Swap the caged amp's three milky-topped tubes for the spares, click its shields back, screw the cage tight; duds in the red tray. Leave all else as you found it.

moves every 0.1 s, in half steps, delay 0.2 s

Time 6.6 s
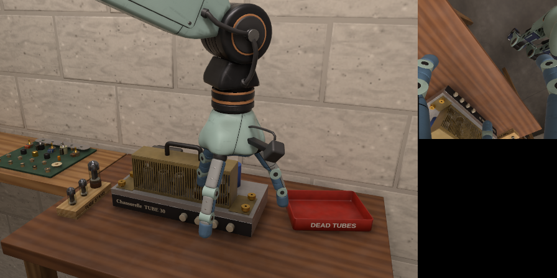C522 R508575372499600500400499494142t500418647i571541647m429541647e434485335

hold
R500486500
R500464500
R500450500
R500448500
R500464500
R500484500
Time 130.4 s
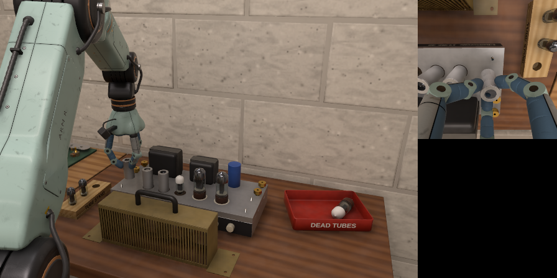C522 R447605466500600500436500577019t500485644i518510646m485508645e448505387

R501510499t500513494i472486483m526492485
R500504500t500512494i473488484m524492486
Rt500511494i474489485m522492487
Rt500511495i475490486m521493488
Rt500508496i481493490m516494492
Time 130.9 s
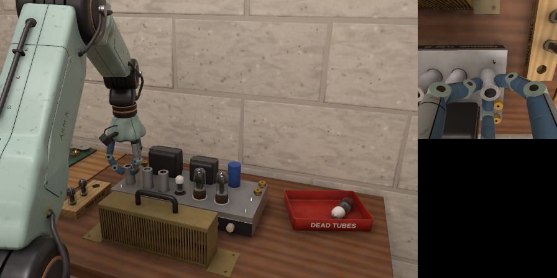C522 R447608466500600500436500577020t500484645i519509646m486509646e448505388

Rt500503499i493497498m506498498
Rt500499500i501500500m499501500
Rt500497500i503501500m498502500
Rt500496500i504502500m497503500
Rm497502500
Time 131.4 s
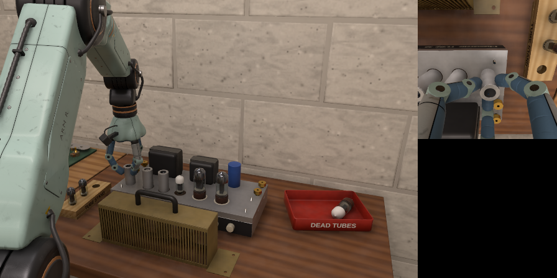C522 R447608466500600500436500577023t500482645i520509647m485510646e448505388

Rt500497500i501501500m496502500
Rt500497501i499501500
R500494500t500497501i499502500m497501501
R500468500t500497501
R507440498
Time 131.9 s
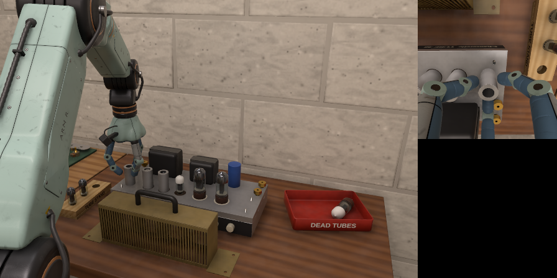C522 R447608466500600500436500577032t500477646i523511647m480513646e448505388

R537438485m499500500
R573452472t500499500
R596466465
R603478463
R603496463
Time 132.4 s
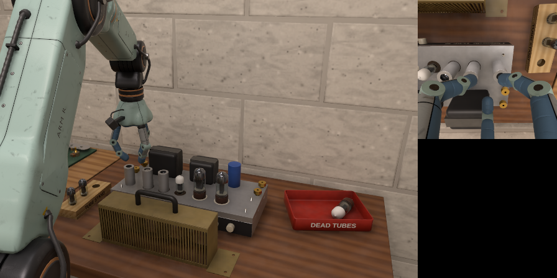C522 R458595462500600500436500577035t500474646i523513647m478513647e453499380

R596516465
R567546476
R535570488
R510566498
R503550500
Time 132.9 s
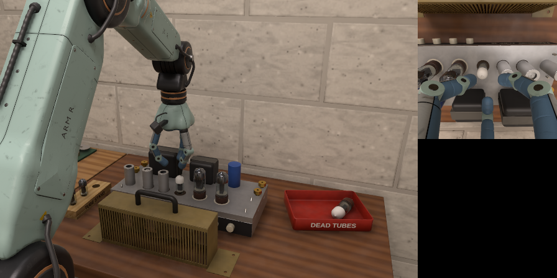C522 R480598454499600500436499577036t500474646i523513647m478513647e459499377

R500526500
hold
hold
hold
Rt500504500i495498500m504497500
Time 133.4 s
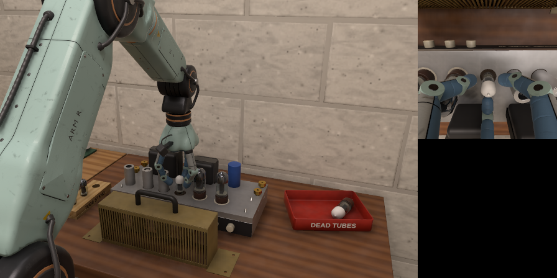C522 R482609453500600500436500577036t500474646i523513647m478513647e461502381

hold
Rt500504500i495497500m505497500
Rt500504500i495497500m505497500
Rt500504500i495497500m505497500
Rt500504500i495497500m505497500
Rt500504500i499500499m505497499
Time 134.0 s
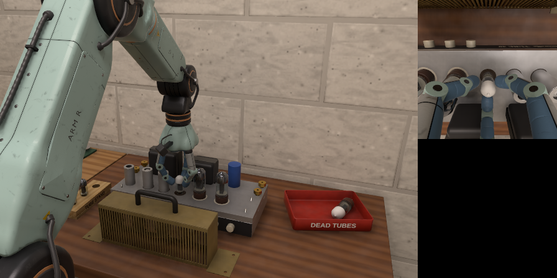C522 R482609453500600500436500577024t500479646i517510647m483510647e461502381

Rt500504500i500500499m501500499
Rt500501500i497498499m503499499
Rt500513493i478488488m520489488
Rt500526483i463479471m535480471
Rt500530479i460477464m539478464
Rt500525484i466480472m533482473
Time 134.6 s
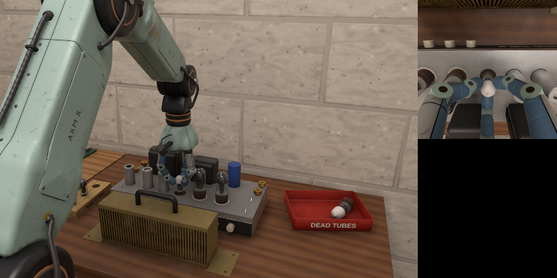C522 R482609453500600500436500577015t500485646i515508647m487507647e461502381

Rt500524485
hold
R501496499
R501488499
R500474500t500525483i464480469m534482471
R500454497t500529480i461478464m537480466
R499440499
R503418500t500528481
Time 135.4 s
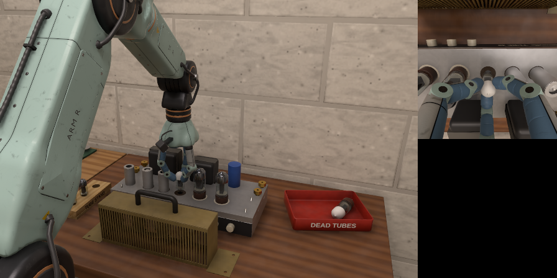C522 R482605453500600500436500577014t500486645i514508647m488506646e461501380

R513394501
R540412501t500529479i459477461m539480463
R577460501t500532476i457475456m542478458
R601504504497490495500m542478457
R607528507496472483500i457475455
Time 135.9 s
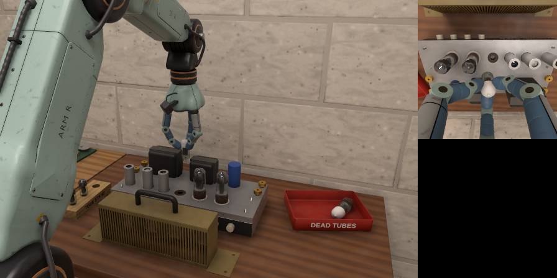C522 R490583453500600500436500577013t500486645i514509647m488506646e462497374

R602538505496456472500
R598540504492444464500
R596538503491436459500
R596540503490434457500
R596540503493434456500
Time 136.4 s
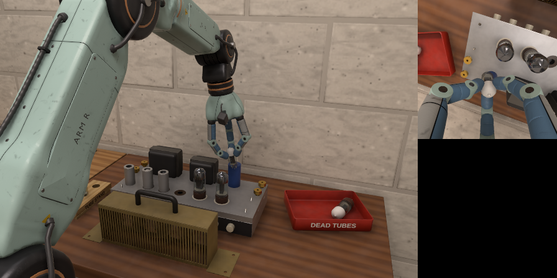C522 R516591454521598499415519550013t500487645i514509647m488506646e467502379

R596538503493434456500
R595538502490434457500
R595540502490434457500
R599542503494440462500t500531477m542479457
R604544504494456473500
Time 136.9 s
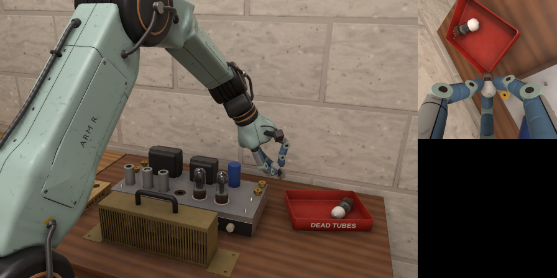C522 R544601455553584514416554493013t500487644i514509647m488506646e472505380

R605544502498474485500
R602540505500488492500
R577530504
R536514502
R507502501
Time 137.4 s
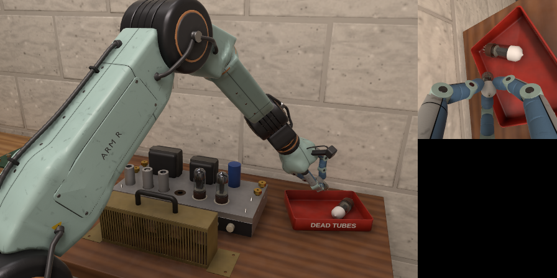C522 R573612456561575527432567469013t500487644i514509647m488507646e487516384

hold
hold
hold
hold
R499500501
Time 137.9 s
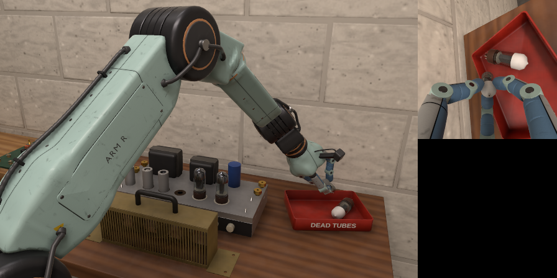C522 R574613456561574528433567469013t500487644i514509647m488507646e488517384

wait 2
R500526500m542480457
R500548500
R499550501
R500536500
R500520500
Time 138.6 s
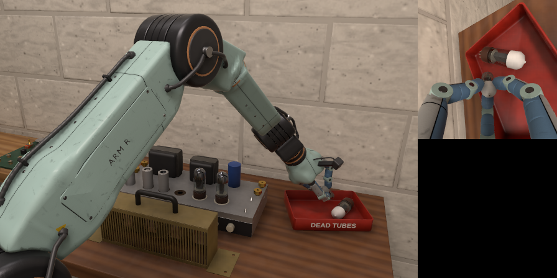C522 R573620457561574528432567469013t500487644i514509647m488507646e490521386

hold
hold
Rt501530478
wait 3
R501498499
hold
hold
